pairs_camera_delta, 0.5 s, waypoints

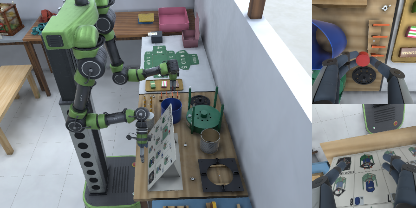R -68 268 1518, 4 76 65, 6 -65 76, 87, tips 0 -53 146, 12 52 147, -12 52 147. L 121 -116 1948, 4 76 65, 7 -65 75, 23, tips 0 19 145, 12 -21 146, -12 -21 146. Base. Camera 1327, -4 -76 -65

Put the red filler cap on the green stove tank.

R: position x=+0 y=+0 z=+0 rotation rx=+0.3 ry=+0.3 rz=-0.1 grip=+1 thumb thumb_x=+0 thumb_y=+0 thumb_z=+0 index index_x=+0 index_y=+1 index_z=+0 middle middle_x=+0 middle_y=+1 middle_z=+0 | L: position x=+30 y=+70 z=-98 rotation rx=+0.0 ry=+5.1 rz=+4.4 grip=-15 thumb thumb_x=+0 thumb_y=-14 thumb_z=-5 index index_x=+0 index_y=+12 index_z=-4 middle middle_x=+0 middle_y=+12 middle_z=-4 | base forward=+1 left=+0 turn_left=+0.0
